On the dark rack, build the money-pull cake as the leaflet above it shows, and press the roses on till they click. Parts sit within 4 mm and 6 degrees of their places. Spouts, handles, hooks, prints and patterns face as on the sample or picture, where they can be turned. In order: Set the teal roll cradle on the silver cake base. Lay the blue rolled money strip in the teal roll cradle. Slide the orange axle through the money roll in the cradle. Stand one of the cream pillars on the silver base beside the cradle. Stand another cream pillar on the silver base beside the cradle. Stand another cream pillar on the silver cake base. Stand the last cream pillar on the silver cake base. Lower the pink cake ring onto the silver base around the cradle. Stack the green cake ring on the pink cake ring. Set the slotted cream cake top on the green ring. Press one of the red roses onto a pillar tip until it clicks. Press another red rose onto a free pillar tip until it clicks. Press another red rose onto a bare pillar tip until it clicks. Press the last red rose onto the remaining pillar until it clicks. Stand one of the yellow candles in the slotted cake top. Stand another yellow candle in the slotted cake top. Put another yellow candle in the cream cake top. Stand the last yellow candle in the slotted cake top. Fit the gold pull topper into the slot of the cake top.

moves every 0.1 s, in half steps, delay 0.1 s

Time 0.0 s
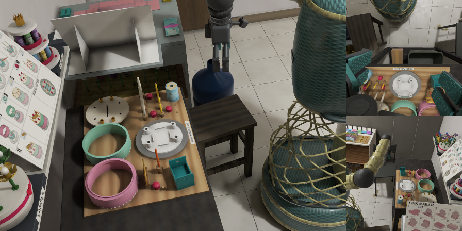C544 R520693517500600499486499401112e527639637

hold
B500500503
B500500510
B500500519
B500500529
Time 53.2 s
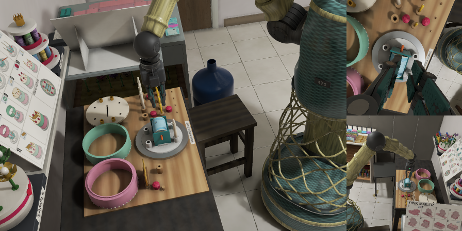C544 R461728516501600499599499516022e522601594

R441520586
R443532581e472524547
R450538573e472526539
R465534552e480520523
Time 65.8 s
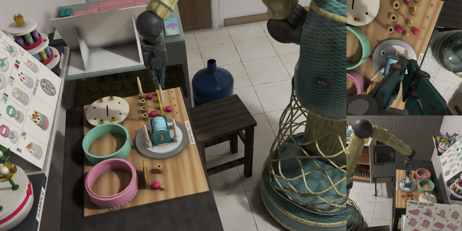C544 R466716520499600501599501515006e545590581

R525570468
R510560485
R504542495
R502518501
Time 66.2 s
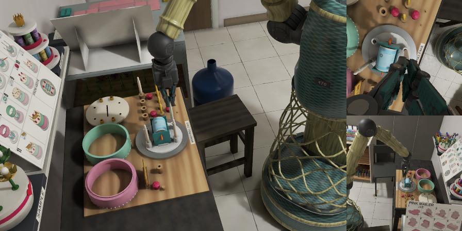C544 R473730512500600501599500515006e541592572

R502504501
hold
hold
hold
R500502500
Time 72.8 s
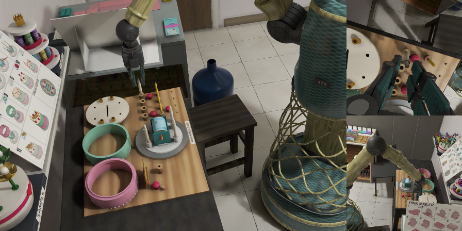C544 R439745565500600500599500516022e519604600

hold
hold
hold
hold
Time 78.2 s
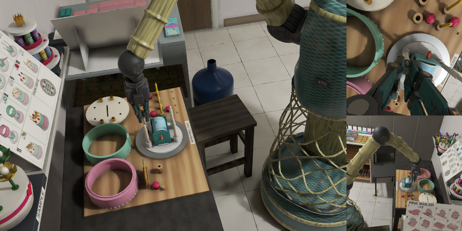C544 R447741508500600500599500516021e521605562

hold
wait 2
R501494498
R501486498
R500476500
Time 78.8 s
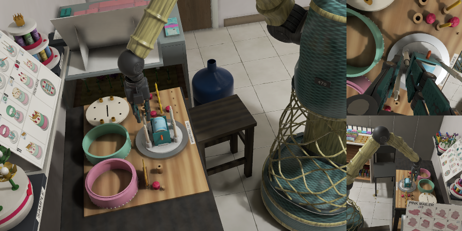C544 R447740508500600500599500516022e522604562

R500466494500502500507
R496460459500512500500
R487460420500522500500
R483470398500528500500
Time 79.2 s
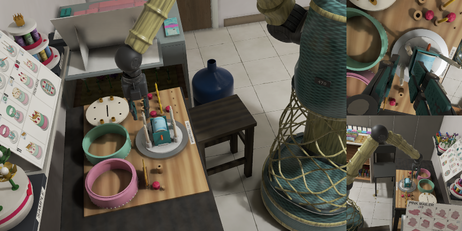C544 R446732502500600500600500510029e524603561

R482480392500528500500
R482490392500528500500
R482498392499528502500
R482510392499528502500
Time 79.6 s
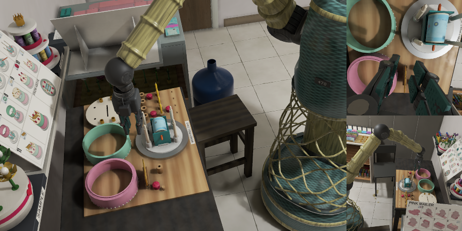C544 R441728479500600500599500488029e525609543

R483522395499530502500
R483540403497530500500
R484558412497530500500
R486574424499530502500
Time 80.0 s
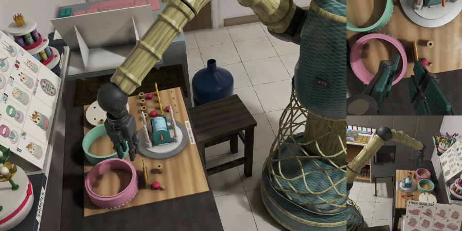C544 R438734457500600500594500466029e523621525

R490578438499528502500e491568431
R493562457499520502500
R495540475499512502500
R497520492
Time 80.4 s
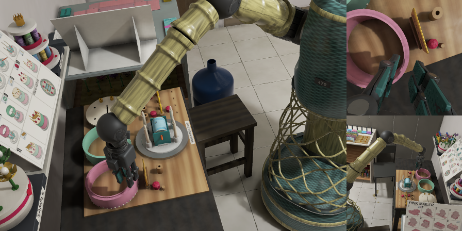C544 R436749444500600500587500450029e521635510

hold
R502500501
hold
R500502500
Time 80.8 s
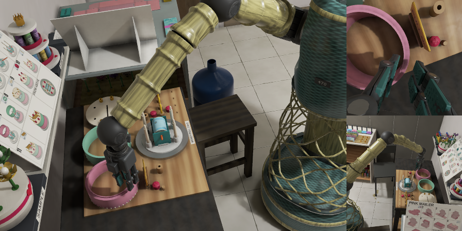C544 R435750444500600500586500449029e520637509

R500512500
R499526502
R499542502
R502552501
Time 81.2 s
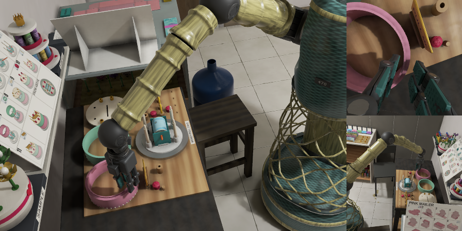C544 R435755444500600500586500449029e520638509

R500542500
R500524500
R502510501
R503502500
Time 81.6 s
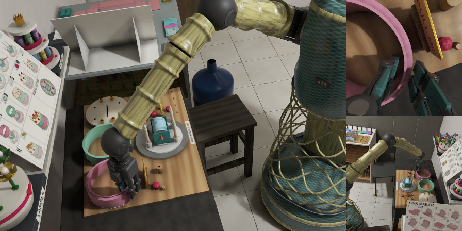C544 R435763444500600500586500449029e517643507

hold
R500498500500502500479
R500498500
hold
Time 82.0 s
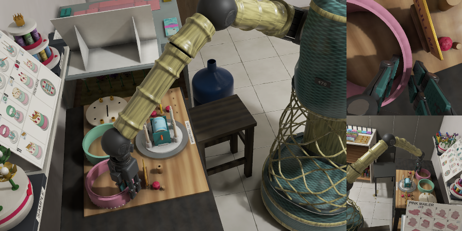C544 R435763444500600500585500448021e517643507

hold
hold
hold
R500494500
R500488500
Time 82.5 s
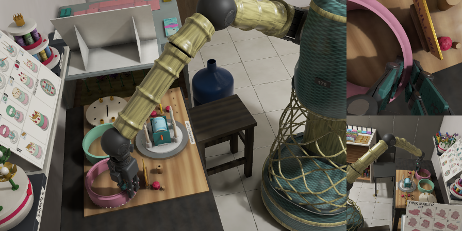C544 R435763444500600499585500448014e517643507

R500476500
R500462500500498500500
R503434500502492501500
R503410500502486501500
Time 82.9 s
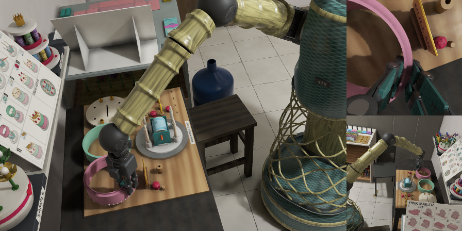C544 R435756444500600499586499449014e518640508

R504396501502482501500
R508400509500480500500
R518410529500478500500
R532424549502476501500e533432547
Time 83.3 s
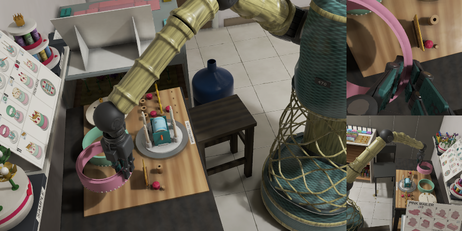C544 R436735445500600499593500462014e521631514

R549450566502476501500e539428552
R557476578500478500500e538430560
R557492584501482498500
R557496584503482500500
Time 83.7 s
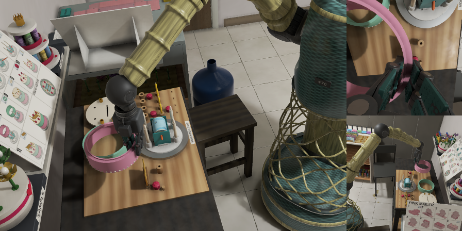C544 R447726460500600499598500479014e529615527

R560498584503482500500
R561498585503482500500
R559498585500482500500
R559498585500482500500
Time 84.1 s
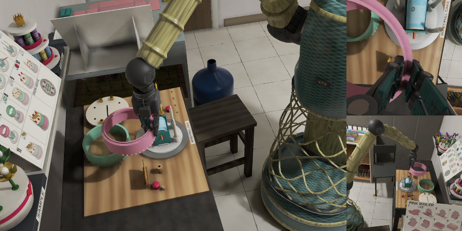C544 R460726479500600499600500493014e536603541

R560498584503482500500
R561498582503482500500
R558498579502482501500e534468564
R551498576500484500500e533472560
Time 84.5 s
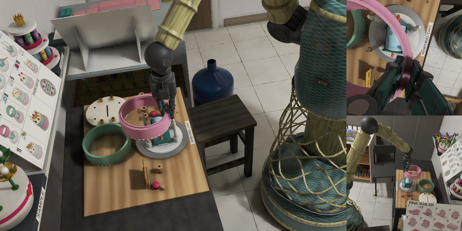C544 R473726497500600499600500507014e543594558

R538498557501488498500
R525498535503492500500
R511498515
hold
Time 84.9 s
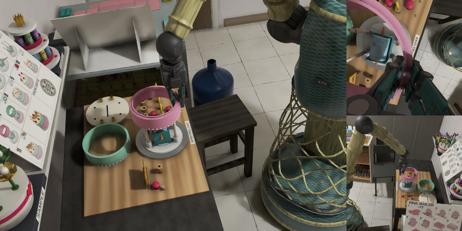C544 R480726508500600500599500516014e548590568

hold
R500500500499500502500
hold
hold
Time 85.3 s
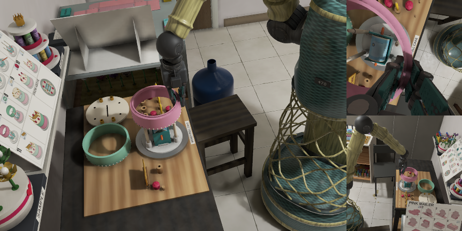C544 R480727508500600500599500516014e548589569

R501498498
hold
hold
R501508498498500499500
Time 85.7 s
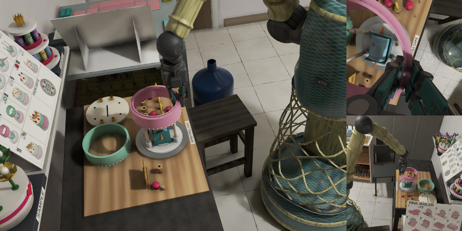C544 R480726508500600500599500516014e548589569

R501520498
R500538497500500497500
R500552497
R501564498
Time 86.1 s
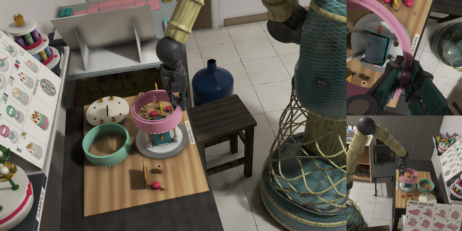C544 R481733508503600499599497516014e544591567

R502570501
R502572501
R500570500
R500558500
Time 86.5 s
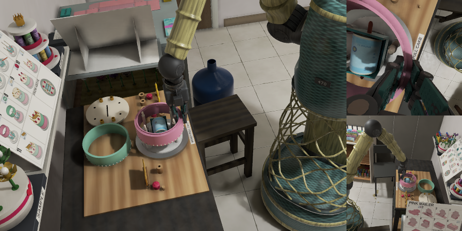C544 R481749508503600499599497516014e536597561

R502544501
R502528501
R501518498
R501514498
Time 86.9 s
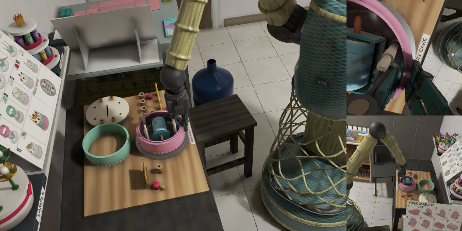C544 R480758508503600499599497515014e529601556

R502512501
hold
hold
hold
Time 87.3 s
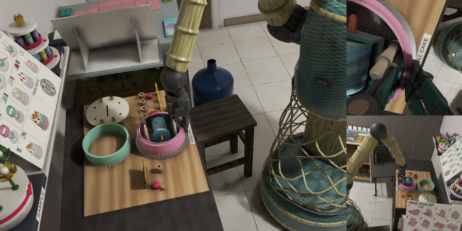C544 R481760508503600499599498515014e528602555

R500502500500500500511
R500500500
hold
hold
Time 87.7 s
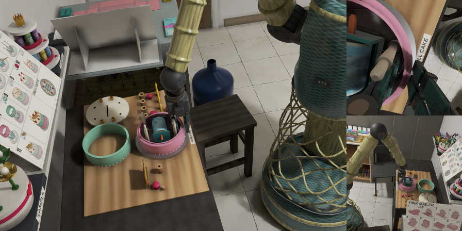C544 R481760508503600499599497516025e528602555

hold
hold
hold
R501490498
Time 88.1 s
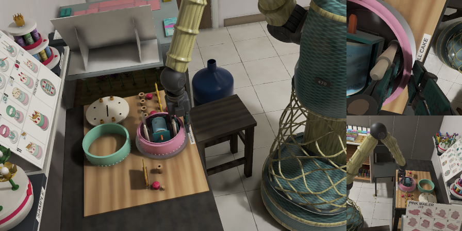C544 R481760508503600499599497516025e528602555

R501478498
R500460500
R500442500e535474520
R500420500e550466530
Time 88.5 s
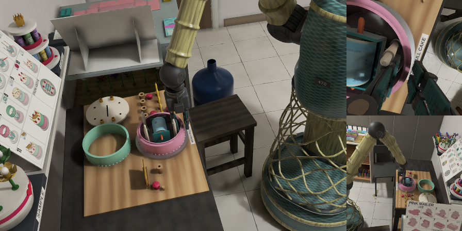C544 R480754508503600499599497515025e531600557

R500402500e556464543
R493392499500498500500e550466549
R479400500500494500500e534476546
R445434503502486501500e491498535
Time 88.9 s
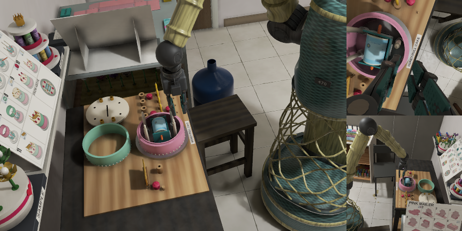C544 R479732508502600499599498517025e542592566

R410468504502480501500e449518525
R390492505500476500500e426532518
R387502505500474500500e422538514
R391500506500474503500e423542513
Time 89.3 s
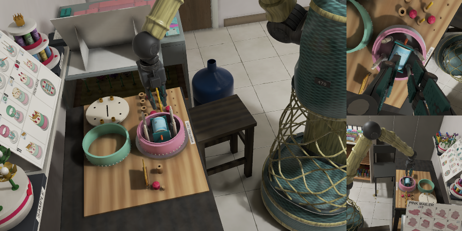C544 R459725509502600499595498532025e534595573

R391500506500474503500
R390504505500476503500
R393514505500476503500
R419544504500480503500
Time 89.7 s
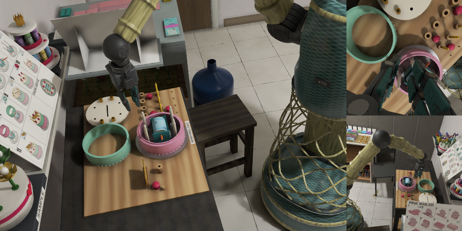C544 R435726510501600500587499549025e517605576

R449574501499488504500
R474596499
R496598499
R503580500
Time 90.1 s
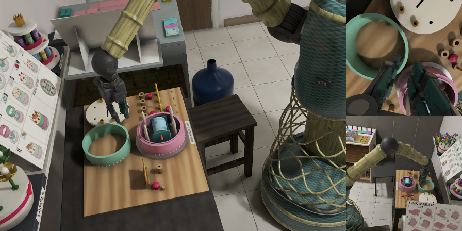C544 R425743511500600500583500556025e504616574

R503550500
R503522500
hold
R503498500
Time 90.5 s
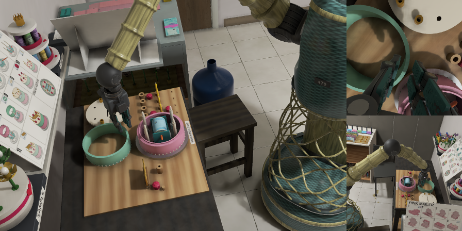C544 R425752511499600500583501556025e500620570

hold
R503502500
R503512500501498498500
R503526500
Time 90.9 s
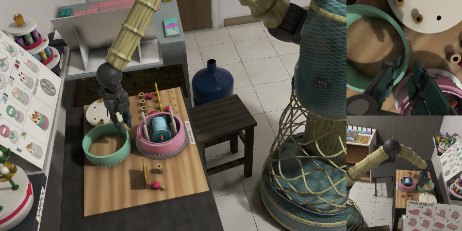C544 R426753511499600500583501556025e500620570

R501542498
R503550500
R503540500
R501524498
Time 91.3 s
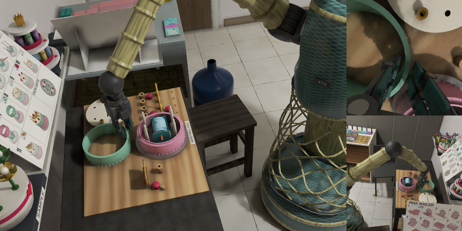C544 R426762511500600500583500556025e497624568

R501508498
hold
R503498500500500500475
hold
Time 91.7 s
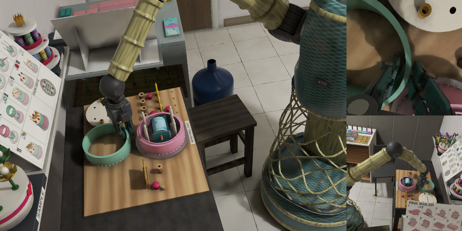C544 R426764511500600500583500556025e496626567

hold
R500498500
hold
hold
hold
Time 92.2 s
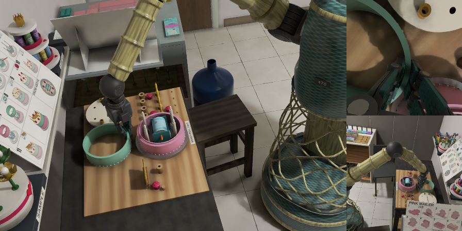C544 R426764511500600500583500556010e496626567

R501494498
R501488498
R501476498
R503462500499502502500
R516434500499508502500
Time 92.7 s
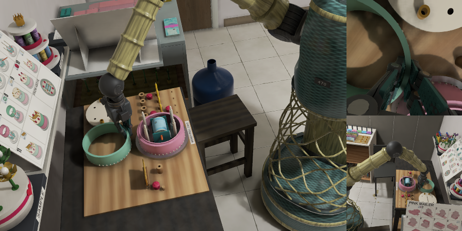C544 R426762511501600500583499556010e497625568

R531410501500514500500
R538394499500516500500
R542394497500516500500
R554404496500518500500
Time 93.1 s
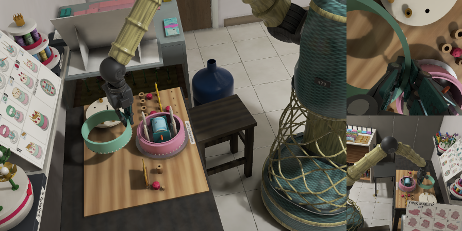C544 R431744511500600500587500549010e506614572

R568416495502520501500
R586440495502520501500e585442494
R602464496500520500500e584448491
R609484494500518500500
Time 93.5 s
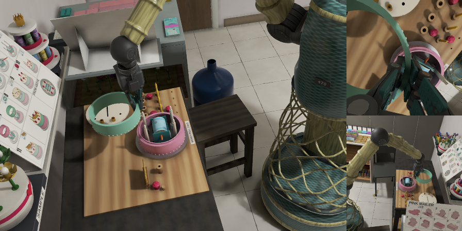C544 R446727510499600500593501536010e523601573

R609498494500518500500
R609508494501518498500
R602512496501516498500
R575510496498512499500
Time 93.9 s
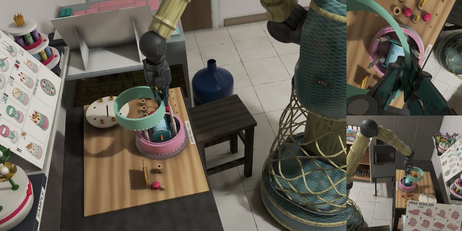C544 R469726509499600500597500522010e541592570

R549508498498508499500
R523504498
hold
hold
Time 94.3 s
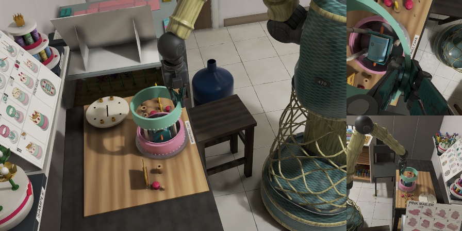C544 R481727508500600500599500516010e548590569

R500500500
hold
hold
hold
R502512501500500503500
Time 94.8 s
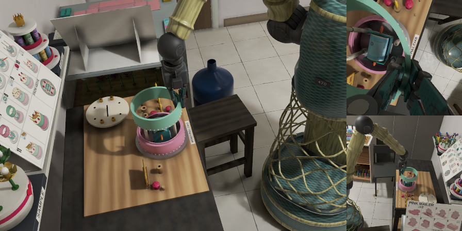C544 R481728508500600500599500516010e548590569

R500528503
R500548503
R502564501
R500566500
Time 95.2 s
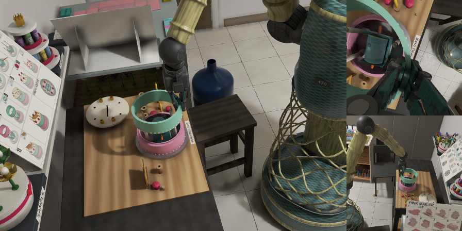C544 R481734508500600500599500516010e545591566

R500554500
R503536500
R503522500
R500512500
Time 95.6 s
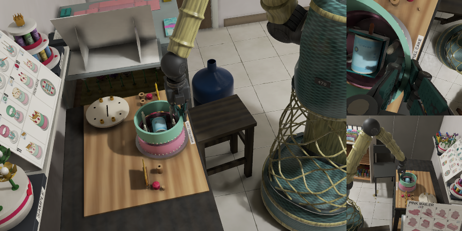C544 R481746508500600500599500516010e538595560

R500510500
R500506500
hold
hold
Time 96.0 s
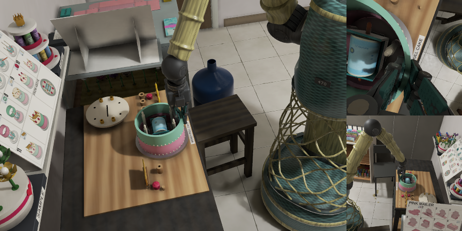C544 R481748509500600500599500516010e537596559

R501500498500500500512
hold
hold
R500498500
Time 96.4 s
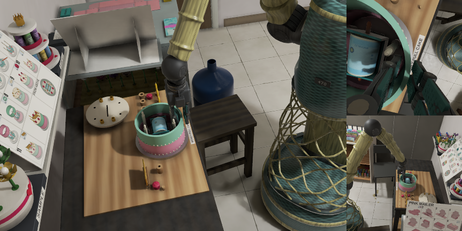C544 R481749508500600500599500516022e537596559

hold
hold
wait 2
R502490501
R502478501
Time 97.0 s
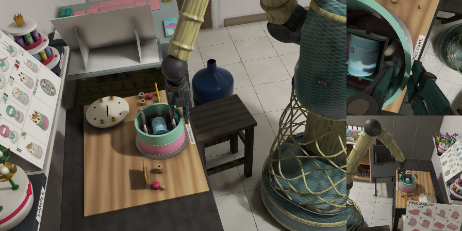C544 R481748508500600500599500516022e537596559

R501462498
R501446498500500500510e534480519
R499424502
R493412508
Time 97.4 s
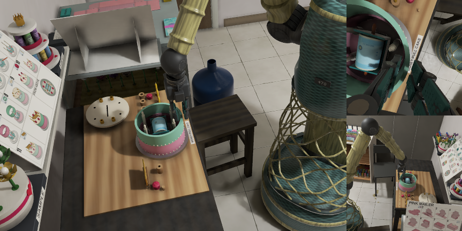C544 R481741508500600500599500516026e542593562

R468430525
R439458543
R423486555
R419498560
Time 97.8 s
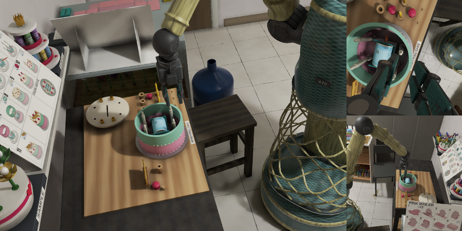C544 R474726514499600500599501516032e545590572

R419498560
R419500560
R418502561
R418500561
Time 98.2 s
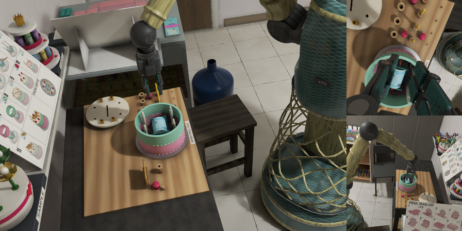C544 R456725527500600499599500516032e535594581

R419498560
R419498560
R416500560
R416500560e459528520
